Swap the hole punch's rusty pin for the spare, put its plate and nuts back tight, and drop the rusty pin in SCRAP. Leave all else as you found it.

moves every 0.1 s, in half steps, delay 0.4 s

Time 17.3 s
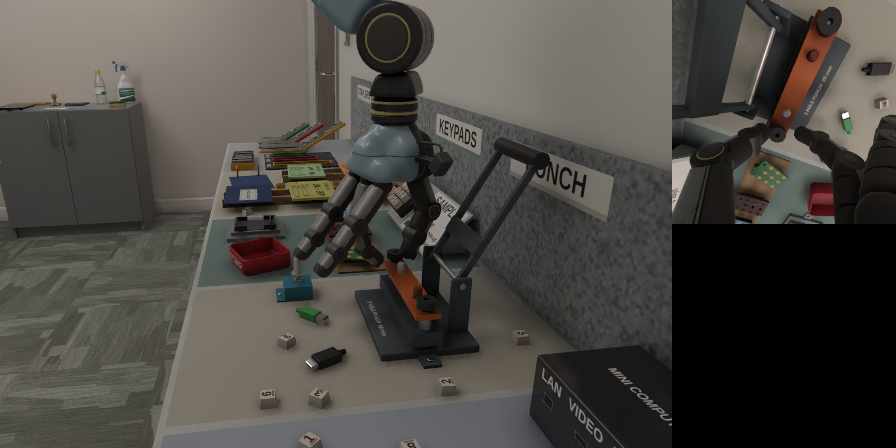C519 R518565420500600500412500452032t500469677i530623659m500525678r470623659e430424446

R549502519t500503499e522532506
R513500491t500499500
R498496472t500498501
R504500469
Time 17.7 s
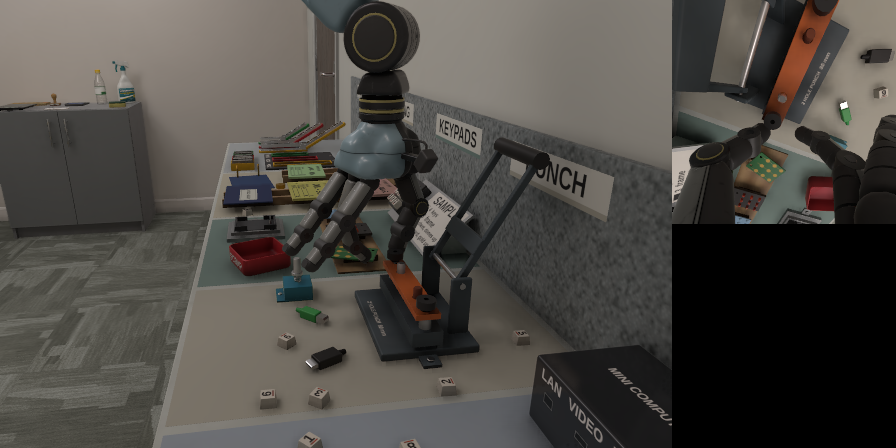C519 R516565423500600500412500452031t500471676i530623659m500525678r470623659e429423447

R513502473m500497499
R518500478m500495499
R513500485m500494499
R507500494m500493499
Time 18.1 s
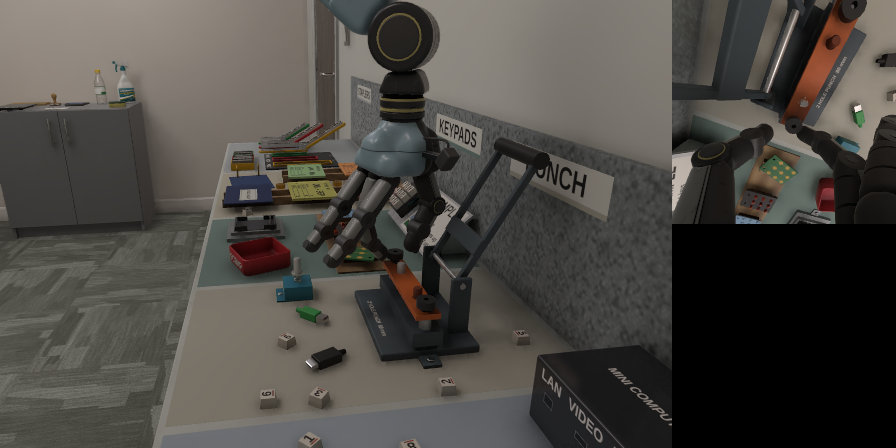C519 R521565424500600500412500452031t500473675i530623659m500528679r470623659e432427447

hold
Rm500494499
R496500499
R478500490m500494498
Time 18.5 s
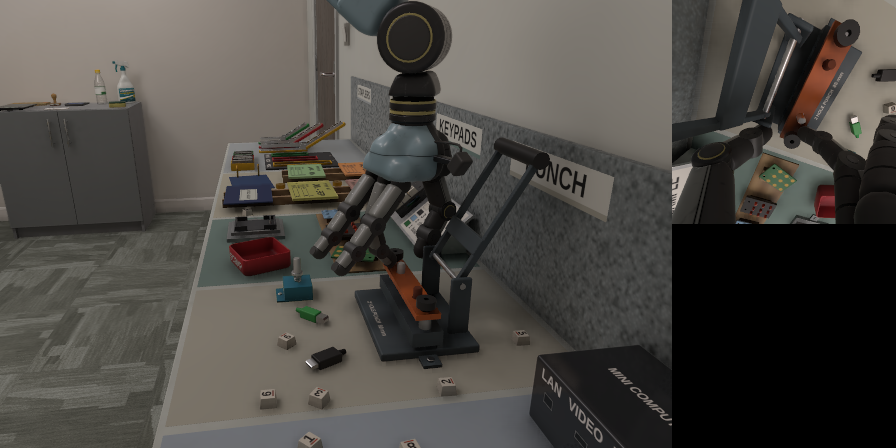C519 R524565419500600500412500452033t500472676i530623659m500528679r470623659e434428444

R462500483
R466498495m500499500
R480498514m500503501
R485500526t500503499
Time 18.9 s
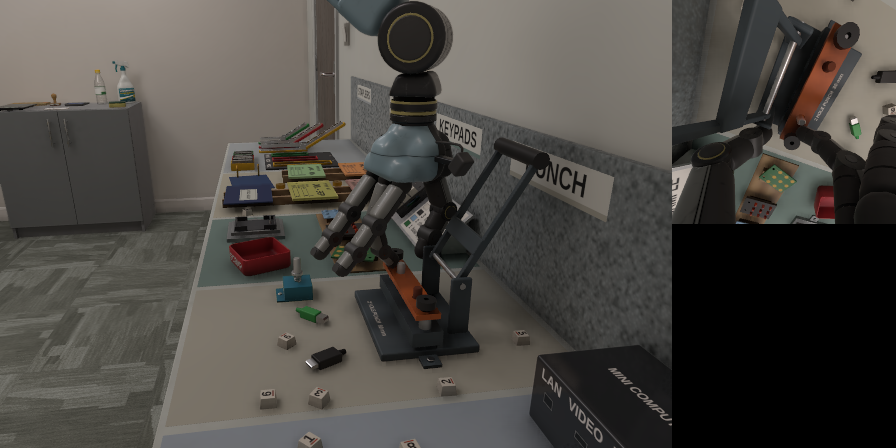C519 R524565419500600500412500452031t500472676i530623659m500526679r470623659e434428444

R480500522t500504499
R474500513t500505499
R480502510m500501500
R519500521t500506498
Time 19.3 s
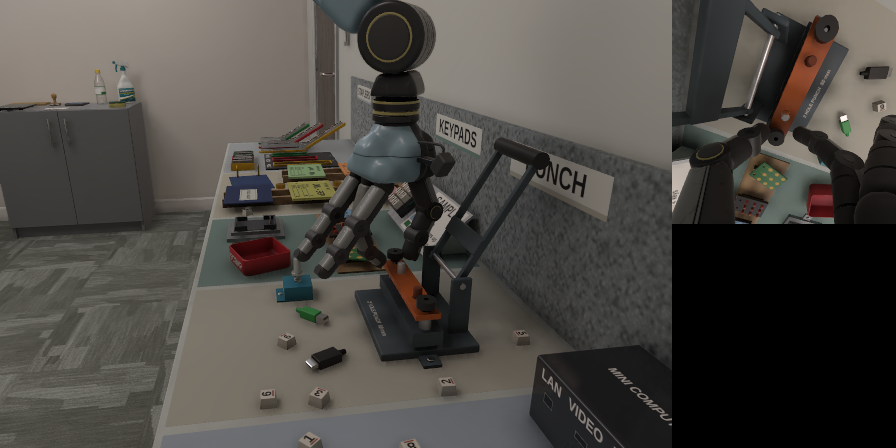C519 R518565418500600500412500452030t500469677i530623659m500523678r470623659e431424444

R559500531
R551502518t500501499
R514502491t500499500
R498496470t500498501
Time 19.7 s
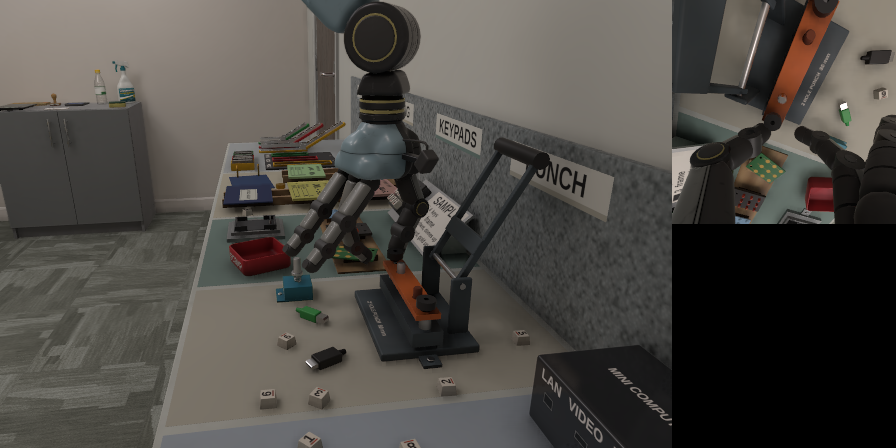C519 R514565422500600500412500452030t500471676i530623659m500525678r470623659e428422447

R503500465
R515500462
R518498456m500502501
R500498447
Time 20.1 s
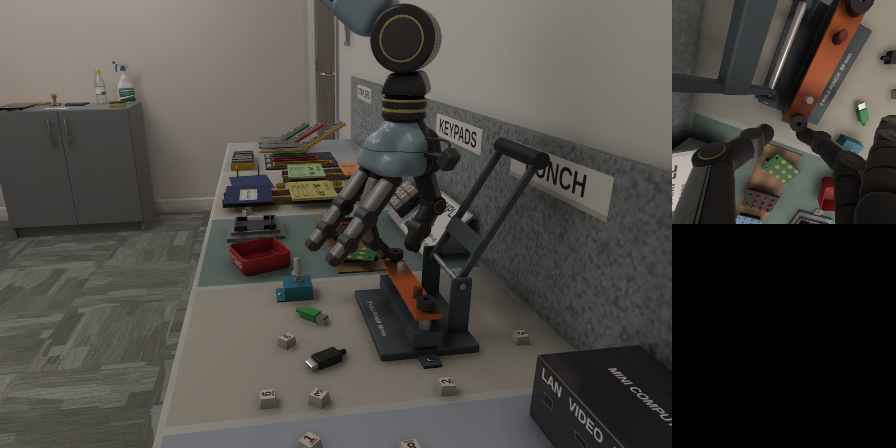C519 R521565426499600500412499452028t500474675i530623659m500526678r470623659e432427448

R480498439
R480498451
R486500493
R485500528
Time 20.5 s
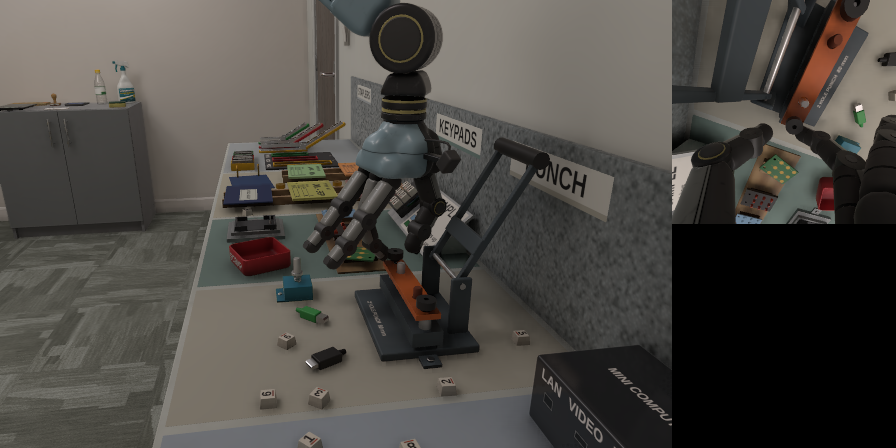C519 R521565425499600501412500453030t500473676i530623659m500526678r470623659e432428447

R478500533
R470500523500498502500t500504499
R477500517t500506499
R519500523
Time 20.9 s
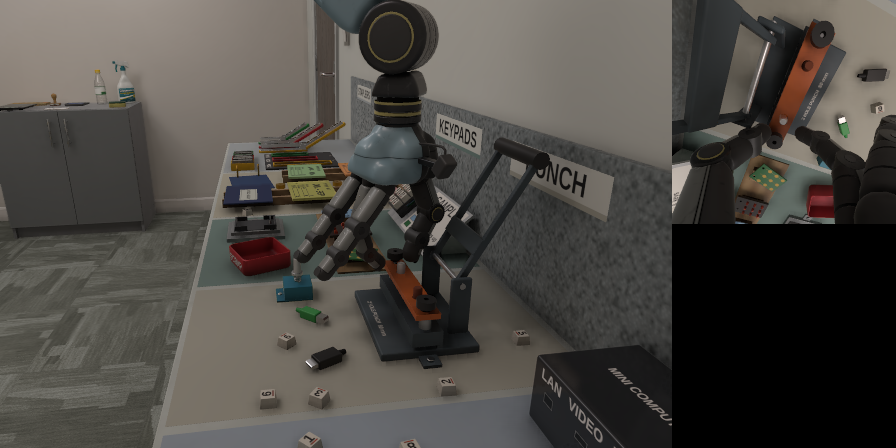C519 R518565416500600500412501453032t500470676i530623659m500525678r470623659e431424444

R557502529500500500500t500505499
R548502517t500501500
R514500489t500499500
R496496472e504492479
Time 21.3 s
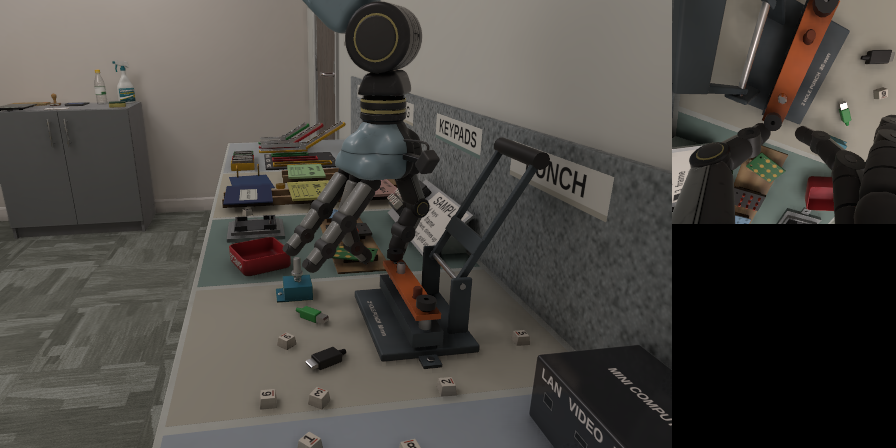C519 R514565422500600500412500452032t500470676i530623659m500526678r470623659e428423447

R500500469m500497499
R496498478
R487496486m500495499
R489496494m500497499
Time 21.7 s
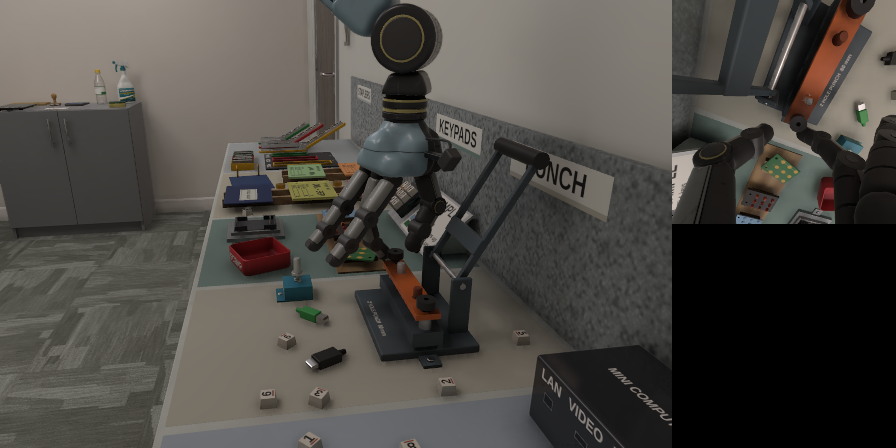C519 R521565425499600500412499452031t500474676i530623659m500528679r470623659e432428448

Rm500499500
R498500500m500501500
Rt500502500i500502498m500499500r500502498
Rt500505500m500495500
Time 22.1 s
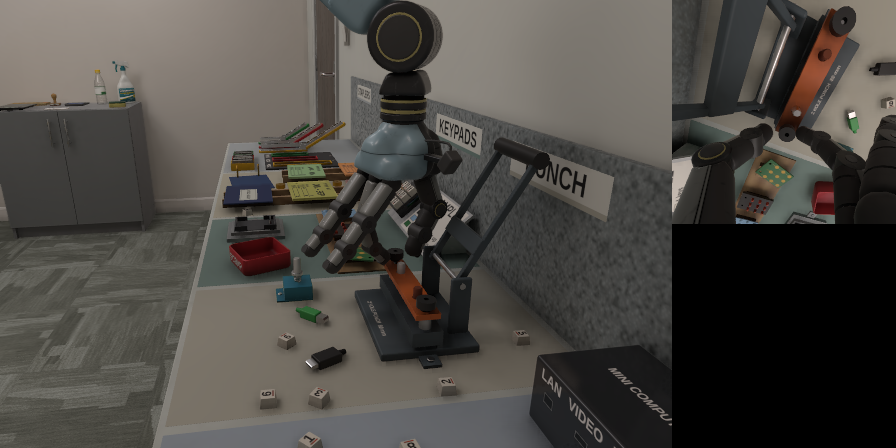C519 R520564421500600500412500452030t500473676i530623659m500526678r470623659e432426445

Rt500505500
Rt500505500i500502498m500496500r500502498
Rt500505500m500495500
Rt500507497i500501499m500490496r500501499
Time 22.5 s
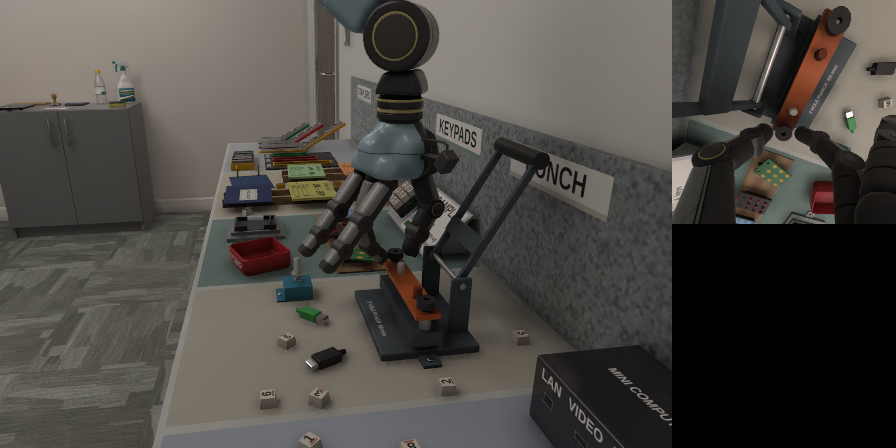C519 R520564420500600500412500452029t500473676i530623659m500525678r470623659e431425445

Rt500514494i500498502m500478490r500498502
Rt500518492i500494505m500471486r500494505
Ri500492506r500492506
Rt500519492i500492506m500471486r500492506
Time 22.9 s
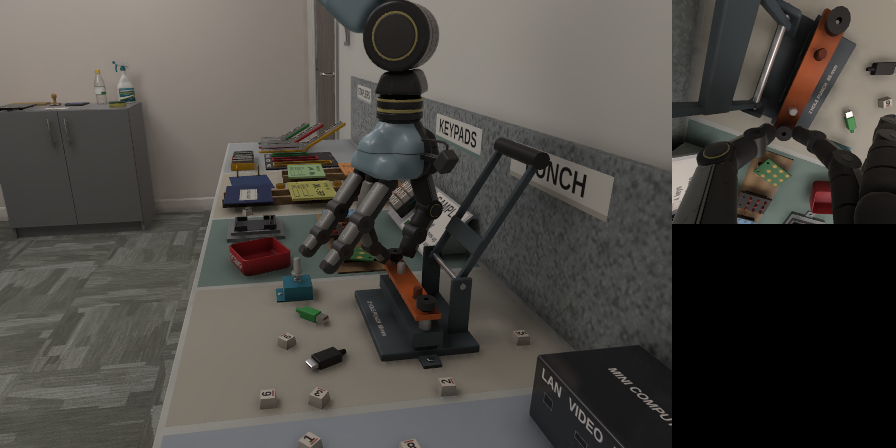C519 R520564420500600500412500452019t500478676i530622660m500520678r470622660e431425445

Ri500494504r500494504
R500498500i500498501r500498501
R500496500
hold
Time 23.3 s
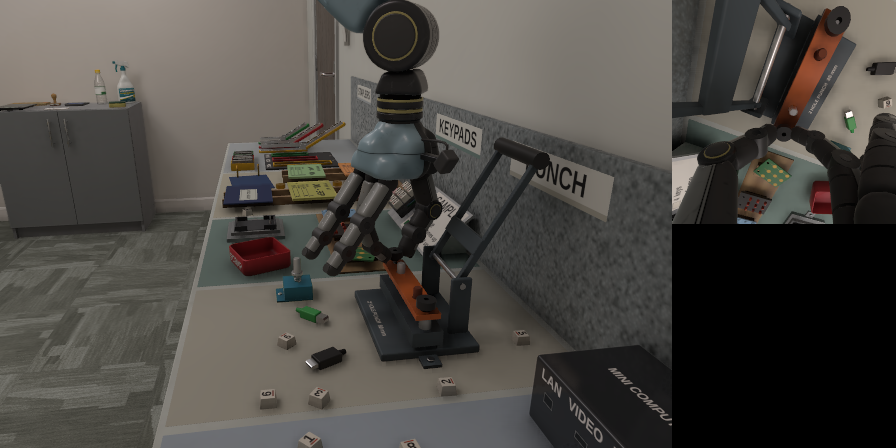C519 R520564420500600500412500452015t500480675i530615665m500518677r470615665e431425445

R500496500
R500494500i500504497m500470486r500504497
R500494500
R500496498
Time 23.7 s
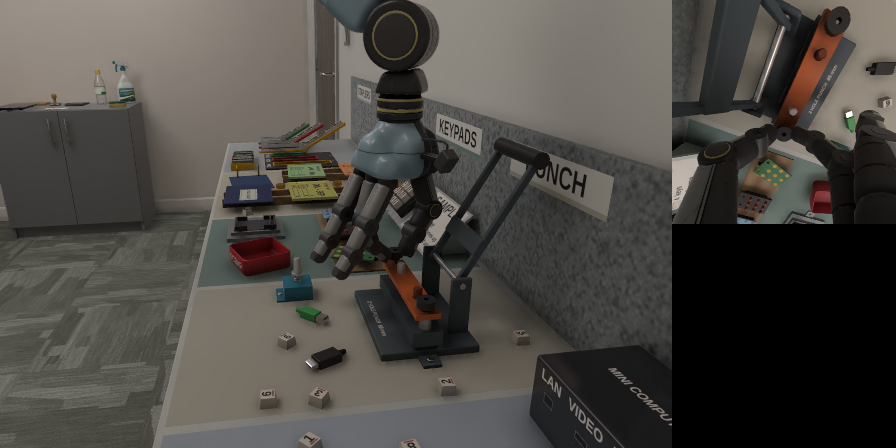C519 R520564420500600500412500452015t500480675i530604673m500518677r470604673e431425445

hold
hold
hold
R500488500
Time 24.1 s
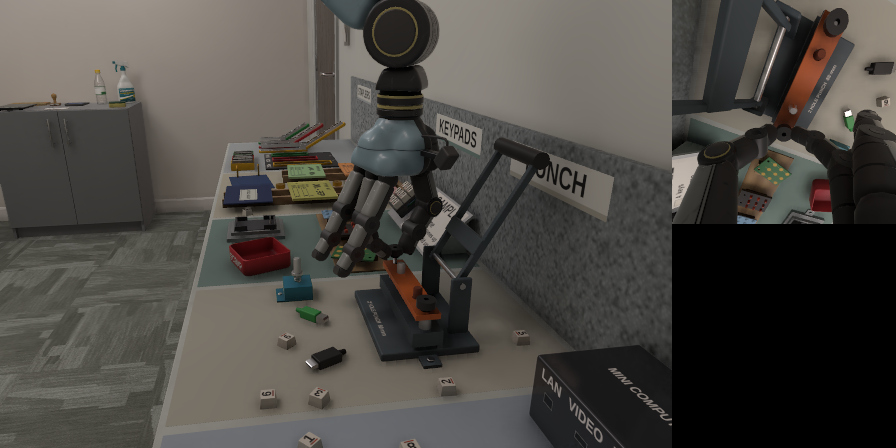C519 R520563420500600500412500452015t500480675i530602674m500518677r470602674e431425445

R498478498
R478472494
R454476487
R428486478
R408496470
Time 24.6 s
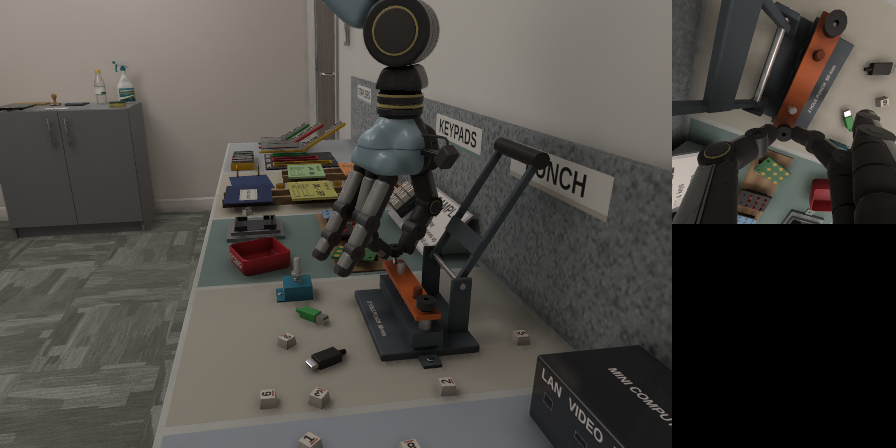C519 R520562420500600500412500452015t500480675i530602674m500518677r470602674e431424445

R397502466
R393502467
R394502469
R396504468
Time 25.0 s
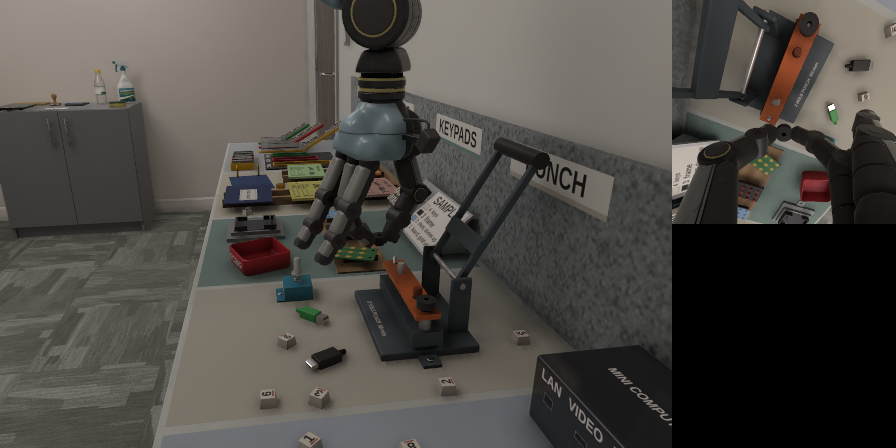C519 R511558418500600500412500452015t500480675i530602674m500518677r470602674e425417444

R395508466
R399518468e473466469
R415540475e498486470
R437562480
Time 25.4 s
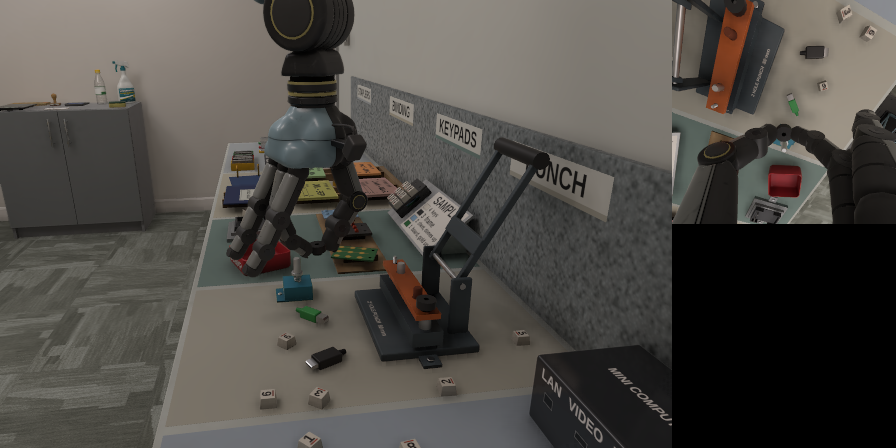C519 R489558411501600501412501452015t500480675i530602674m500518677r470602674e415406440

R463572489
R482564493
R495548497
R500534500
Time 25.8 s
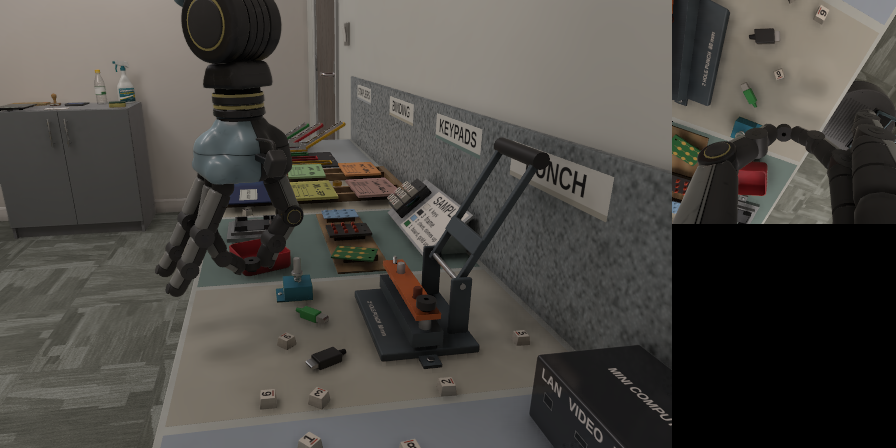C519 R469562404501600501412501452015t500480675i530602674m500518677r470602674e410399434

R500518502
R500506500
hold
hold
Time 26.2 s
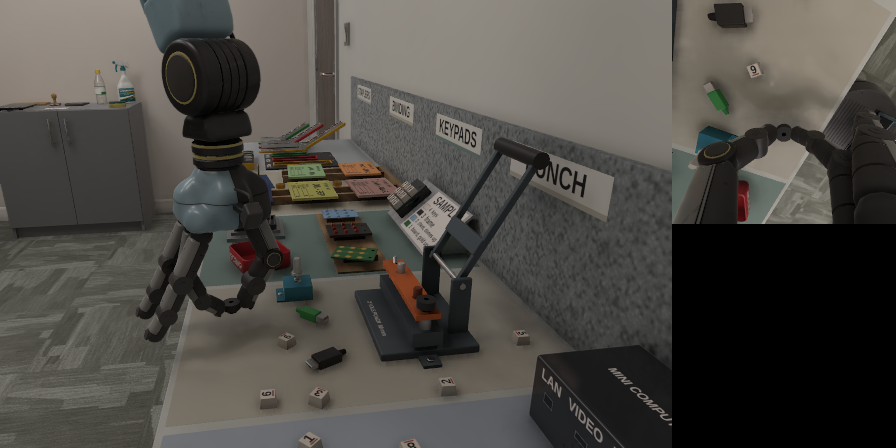C519 R464576403500600500412500452015t500480675i530602674m500518677r470602674e418404430

hold
R500502500
R500504500
R500504500
R500504500
R500504500
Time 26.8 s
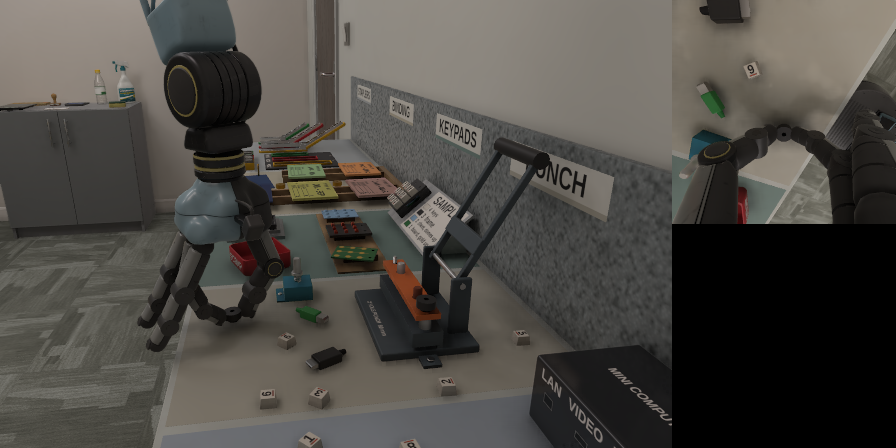C519 R464578403500600500412500452015t500480675i530602674m500518677r470602674e420406430

R500506500
R500506500
R500504500
R500500500
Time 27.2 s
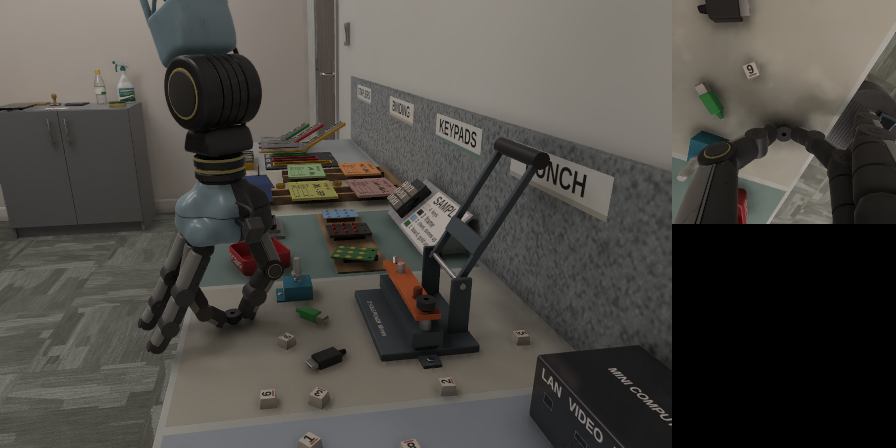C519 R464579403500600500412500452015t500480675i530602674m500518677r470602674e420406430

hold
hold
hold
hold
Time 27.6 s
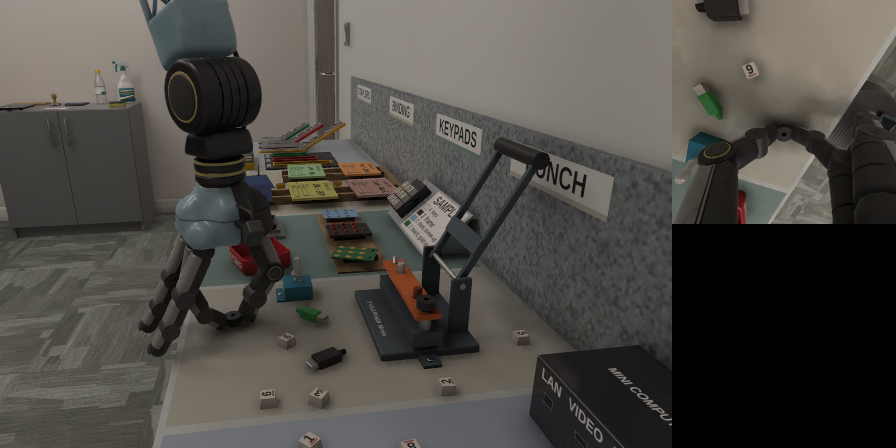C519 R464580403500600501412500452015t500480675i530602674m500518677r470602674e421407429

hold
R500498500
R500496500t500514494i500505497m500477490r500505497
Rt500505498i500502499m500492497r500502499
Rt500499500i500501500m500500501r500501500
Ri500499500m500501500r500499500
Rt500499500
Rt500499500m500500499
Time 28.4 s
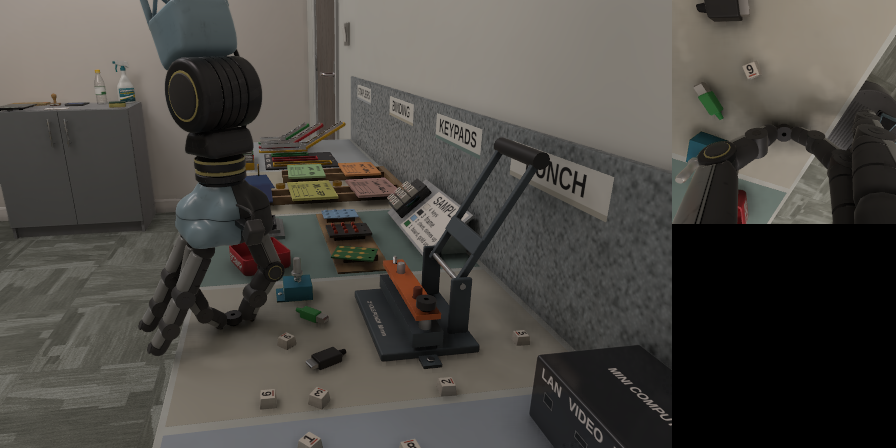C519 R464579403500600500412500452015t500480675i530602674m500518677r470602674e421407429

Rt500497500i500505497m500502499r500505497
Rt500495500m500504500
Rt500496500i500504498r500504498
Ri500508495r500508495
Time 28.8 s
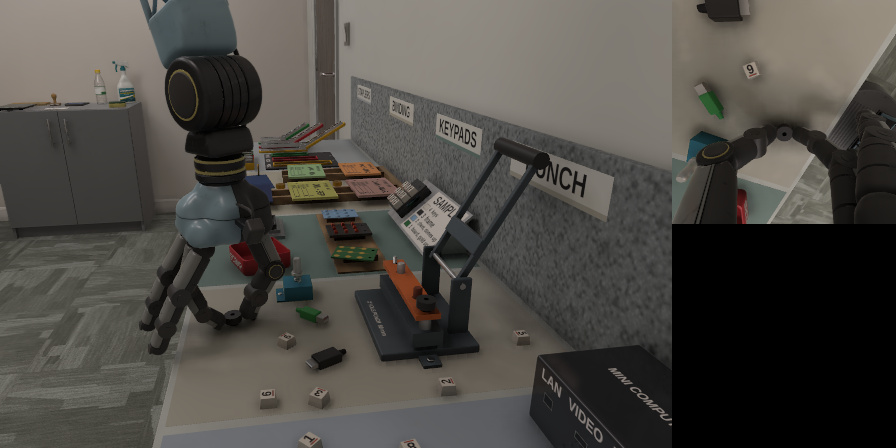C519 R464579403500600500412500452019t500478675i530601674m500521678r470601674e421407430

Ri500513491r500513491
R500494500i500510492r500510492
R500490500i500508493m500501500r500508493
Ri500508493r500508493
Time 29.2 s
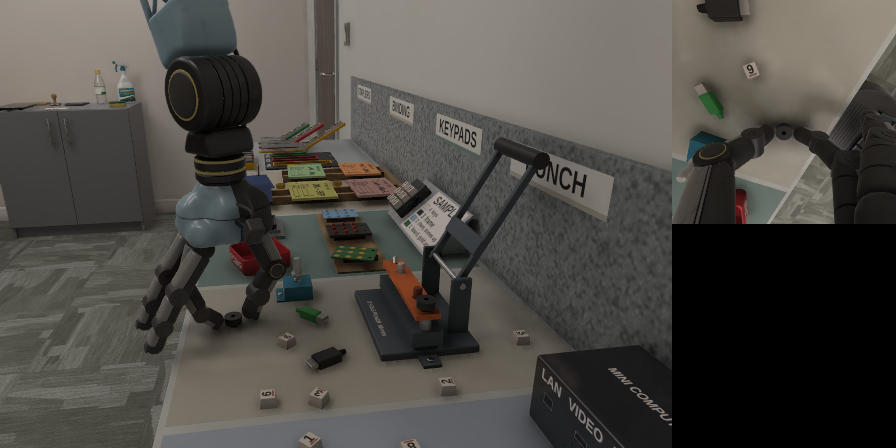C519 R464579403500600500412500452026t500474675i530606671m500524678r470606671e421407430

Rt500499501i500507494r500507494
Ri500505496r500505496
hold
R500496500500502500500
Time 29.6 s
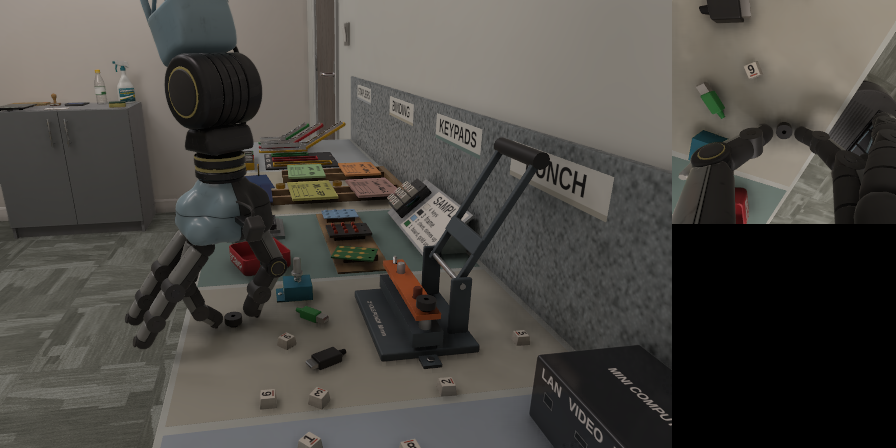C519 R464578403500600500412500452028t500473675i530617663m500525678r470617663e420406430

R500484500500506500500
R500466500500510500500
R504442497500516500500
R515426495500522500500
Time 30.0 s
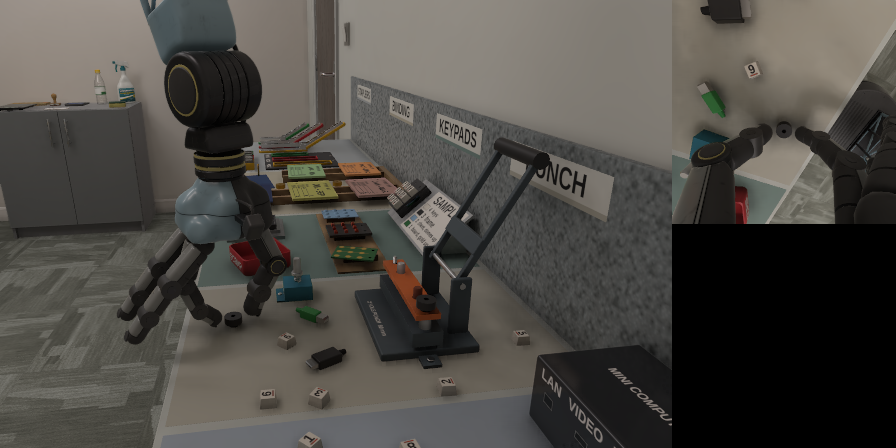C519 R464578403500600500412500452030t500472676i530624657m500525678r470624657e420406430

R540426486500530500500
R563438479498534500500
R586464470498534500500
R597484466500532500500
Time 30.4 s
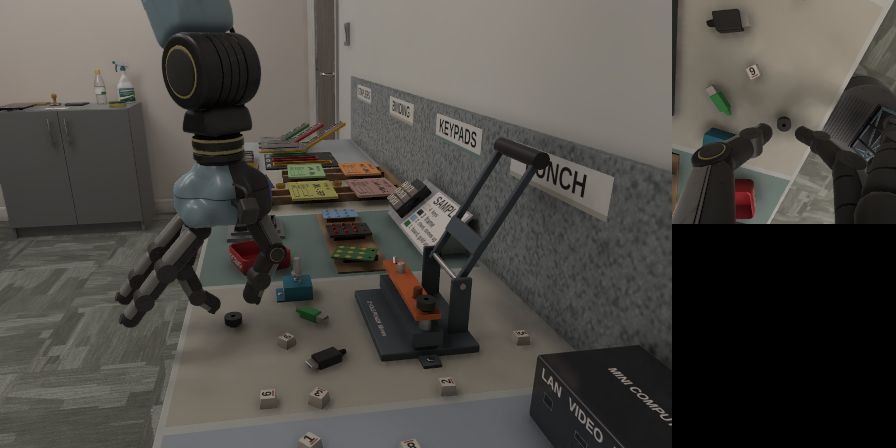C519 R465571403500600501409500458030t500472676i530625657m500525678r470624657e415402432

R603498463500530500500
R603500463500528500500
R603502463500528500500
R603502463500528498500
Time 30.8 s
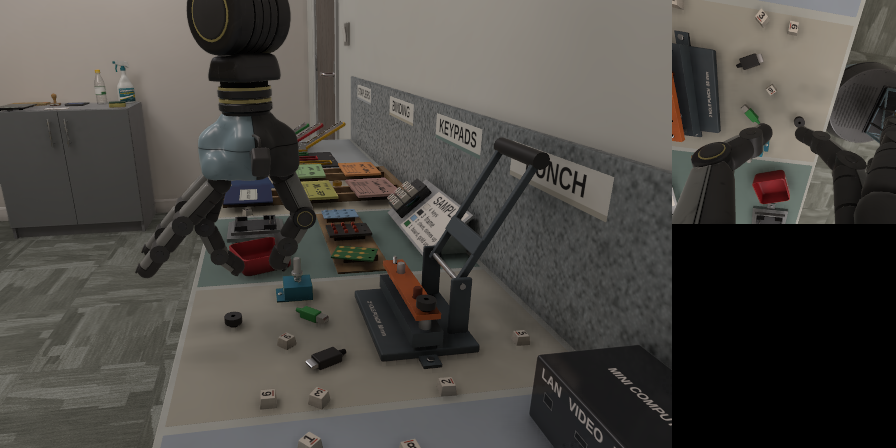C519 R476558399500600500402500480030t500472676i530625657m500525678r470625657e412402438

R599502465500528498500
R592500471500524498500
R580504480500518498500
R567506490500510498500
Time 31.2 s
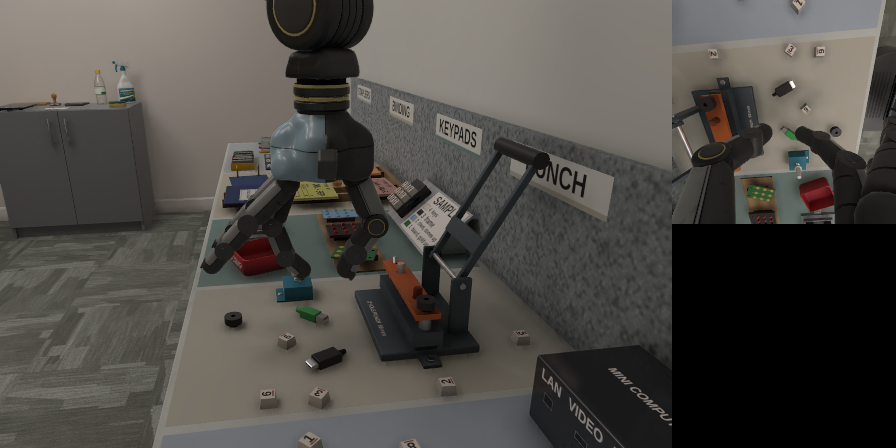C519 R497558391499600500400499501030t500472676i530625657m500525678r470625657e425414439

R551506498
R535504503
R517502503
hold
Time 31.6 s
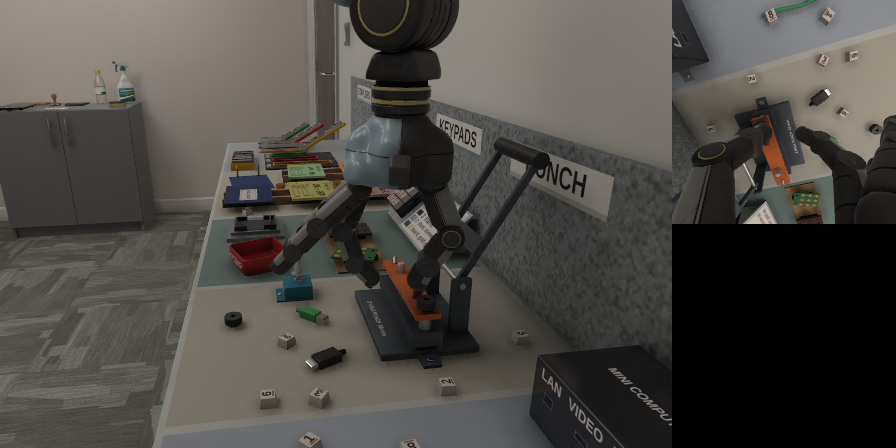C519 R517558385499600500402499518030t500472676i530625657m500525678r470624657e436426437

hold
R500514500502500498500e502500491
R500528502e506506491
R498532502
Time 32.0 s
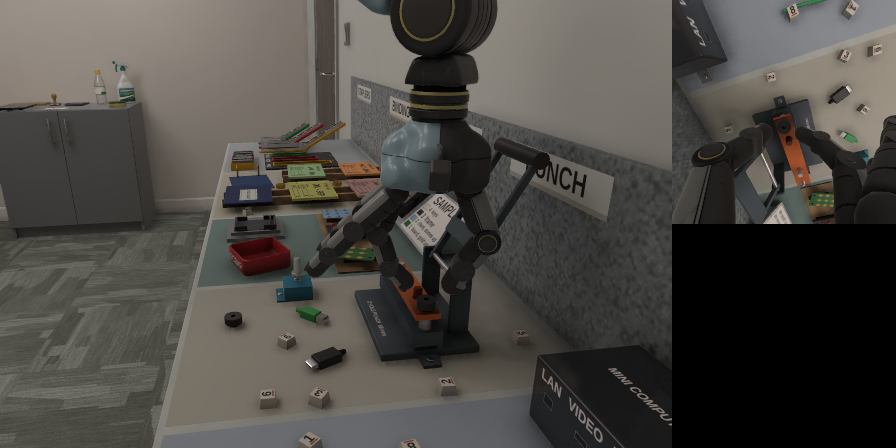C519 R525559385499600500402499520030t500472676i530625657m500525678r470624657e440432436

R498524502
R491512504
R485502505
R487498515
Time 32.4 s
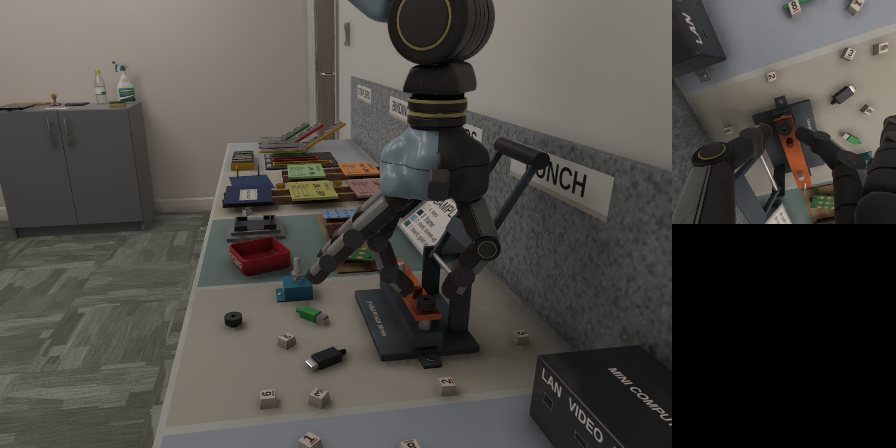C519 R525562385500600500402500520030t500472676i530625657m500525678r470624657e440432435

R496498521
R521500514t500503499
R538500498
R529500482
